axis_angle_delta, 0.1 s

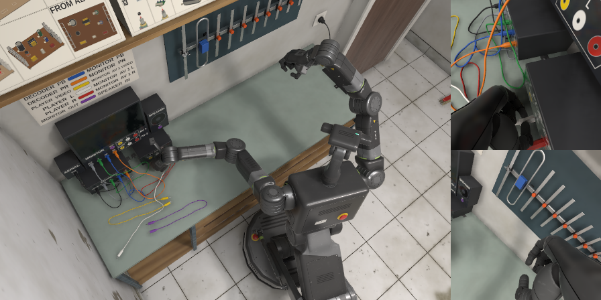R 500 58 529, 0 0 -100, 87 50 0, 8, tips 18 31 106, 18 64 108, 7 43 74, -10 40 66, -22 39 60. L 503 634 27, 62 -22 -76, 33 -80 50, 0, tips 16 -36 106, 18 -57 108, 7 -45 63, -10 -43 56, -22 -42 51. Base. Camera -269 607 1604, 41 -17 -89, -27 -96 6

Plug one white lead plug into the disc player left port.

right position: 0.1 0.0 0.0; rotation: 0.66 0.75 -0.08 0.1; gripper: 0.8; thumb: 0.0 0.0 0.0; index: 0.0 0.0 0.0; middle: 0.0 0.0 0.0; ring: 0.0 0.0 0.0; little: 0.0 0.0 0.0
left position: 1.1 0.0 0.0; rotation: 0.05 -0.49 -0.87 0.3; thumb: 0.4 -1.9 -1.2; index: 0.5 2.0 -1.4; middle: 0.0 0.0 0.1; ring: 0.0 0.0 0.0; little: 0.0 0.0 0.0
